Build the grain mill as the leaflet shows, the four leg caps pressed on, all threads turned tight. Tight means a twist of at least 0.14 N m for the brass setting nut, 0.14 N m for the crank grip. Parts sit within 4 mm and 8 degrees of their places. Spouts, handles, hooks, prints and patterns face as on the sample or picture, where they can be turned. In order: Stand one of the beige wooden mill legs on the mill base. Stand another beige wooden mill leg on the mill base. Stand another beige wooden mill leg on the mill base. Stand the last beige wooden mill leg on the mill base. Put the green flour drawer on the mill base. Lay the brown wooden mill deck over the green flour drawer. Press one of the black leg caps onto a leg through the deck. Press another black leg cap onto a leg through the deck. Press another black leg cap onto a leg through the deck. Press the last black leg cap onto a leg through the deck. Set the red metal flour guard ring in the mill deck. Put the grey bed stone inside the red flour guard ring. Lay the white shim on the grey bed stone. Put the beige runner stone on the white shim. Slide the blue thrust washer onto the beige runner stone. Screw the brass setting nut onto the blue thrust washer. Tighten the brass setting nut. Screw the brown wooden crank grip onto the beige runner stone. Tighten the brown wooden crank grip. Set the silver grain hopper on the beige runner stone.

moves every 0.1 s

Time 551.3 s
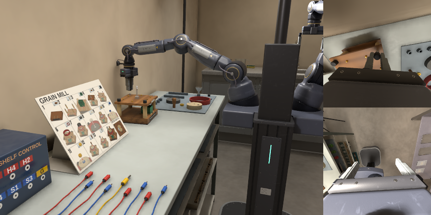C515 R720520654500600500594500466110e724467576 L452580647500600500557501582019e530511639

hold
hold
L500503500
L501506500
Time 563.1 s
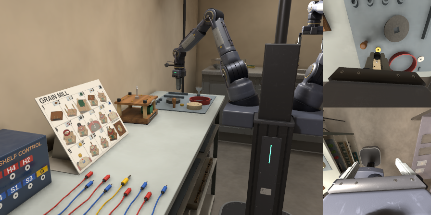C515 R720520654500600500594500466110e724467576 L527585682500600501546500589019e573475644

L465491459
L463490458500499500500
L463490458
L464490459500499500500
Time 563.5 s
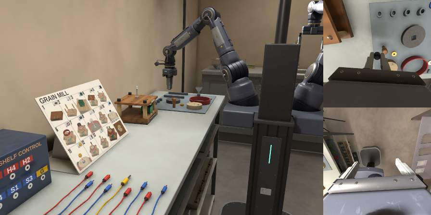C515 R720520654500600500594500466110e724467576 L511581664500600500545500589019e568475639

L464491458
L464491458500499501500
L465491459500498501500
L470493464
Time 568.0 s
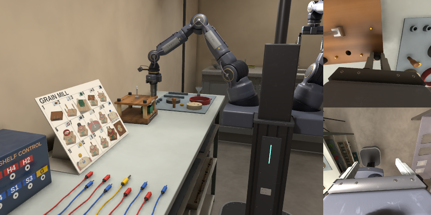C515 R720519654500600500594500466110e724467576 L489587638500600500542500591019e554484642

hold
hold
L501498499500500500513
hold
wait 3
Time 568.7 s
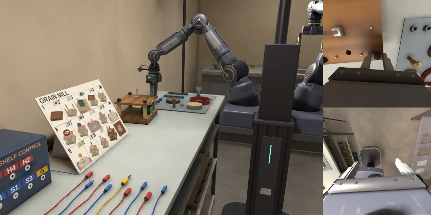C515 R720519654500600500594500466110e724467576 L489587638500600500542500591032e554484642

hold
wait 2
L501493499
L502485500500500500492
L508480506
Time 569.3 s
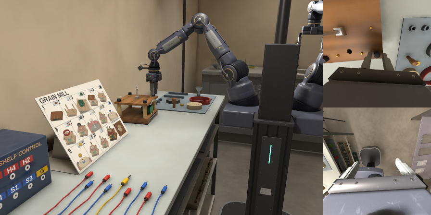C515 R720519654500600500594500466110e724467576 L489584639500600500543500590032e555483641

L516481514
L527490524
L535499532500499499500
L539505536
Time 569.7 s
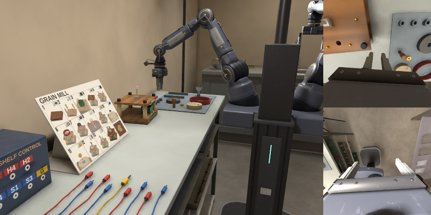C515 R720520654500600500594500466110e724467576 L500580649500600500542500591024e563476638

L539507536
L539509537
L539510537501499500500
L540510537
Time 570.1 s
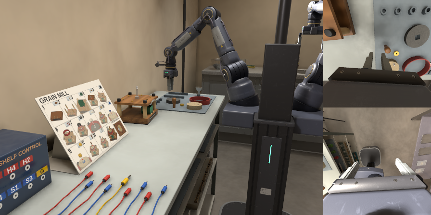C515 R720520654500600500594500466110e724467576 L514583663500600500542500591024e570474638

L539510536
L538510536e515503517
L538510535500499500500
L539510536
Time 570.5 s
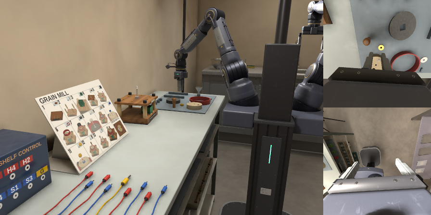C515 R720520654500600500594500466110e724467576 L533588681500600500540500591024e576475645

L539510536
L540510537
L538510536
L539510537501499500500
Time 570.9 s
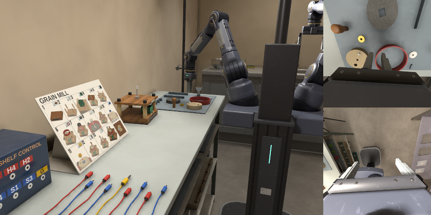C515 R720520654500600500594500466110e724467576 L550593698500600500540500592024e584478654

L538510536
L539510536
L538510535500499499500
L534510531
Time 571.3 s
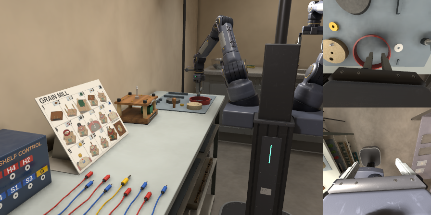C515 R720520654500600500594500466110e724467576 L564597712500600500539500592024e593484664

L528511526
L517512516
L507512507
L501507501
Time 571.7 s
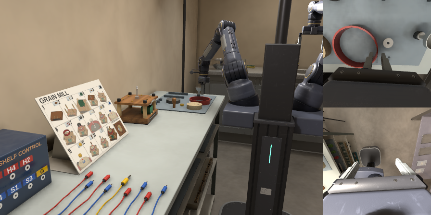C515 R720520654500600500594500466110e724467575 L575603722500600500538500592024e598490670

L500502499
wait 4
L499499499
hold
hold
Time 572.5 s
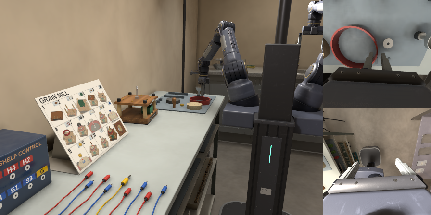C515 R720520654500600500594500466110e724467576 L574604722500600500538500592024e597491670

hold
L499503499
L499508499
L500511500
L500512500
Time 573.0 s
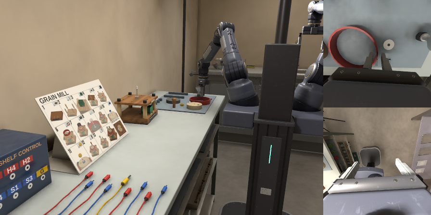C515 R720520654500600500594500466110e724467576 L574607722500600500538500592024e597492672

L501511499
L501509498
L500505498
hold
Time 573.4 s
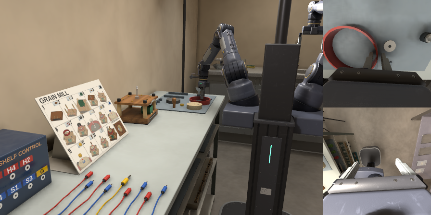C515 R720520654500600500594500466110e724467576 L574611722500600500538500592024e597495673

hold
L500499499500500500494
hold
hold
hold
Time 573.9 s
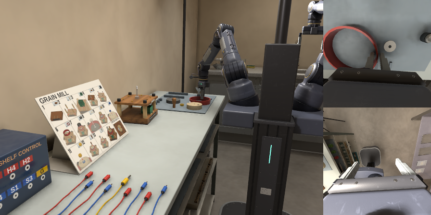C515 R720520654500600500594500466110e724467575 L574611722500600500538500592018e597495673

L500499499500500500494
hold
L500499499500500500496
hold
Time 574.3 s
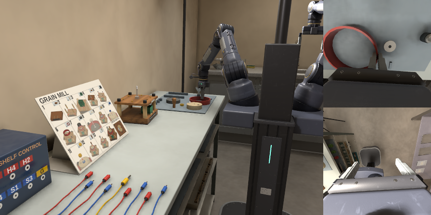C515 R720520654500600500594500466110e724467576 L574611722500600500538500592006e597495673

L500499499500500500497
hold
hold
hold
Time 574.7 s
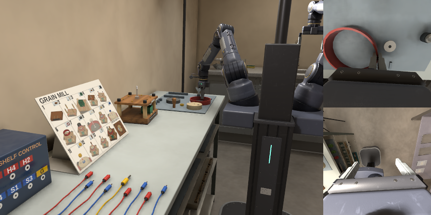C515 R720520654500600500594500466110e724467576 L574611722500600500538500592003e597495673

L500493499
L499485498501500500504
L494474495
L488467490
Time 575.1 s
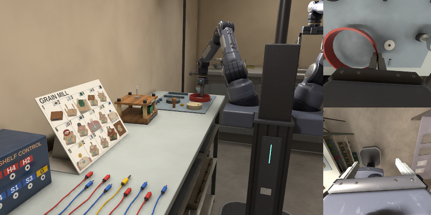C515 R720520654500600500594500466110e724467575 L573603721500600501538499592003e596491670

L478468481
L468473472499500501500
L462476468
L461477467499501500500
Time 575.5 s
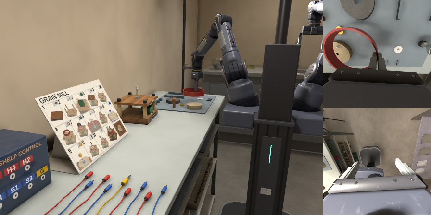C515 R720520654500600500594500466110e724467576 L559592709500600500539500592004e590482660

L462479468
L461479468
L462479467
L461478467500501500500
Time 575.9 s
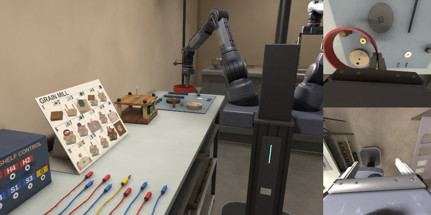C515 R720520654500600500594500466110e724467576 L542583695500600500540500592004e581476649

L462479468
L460478467
L461478467e491494484
L462478468499501501500
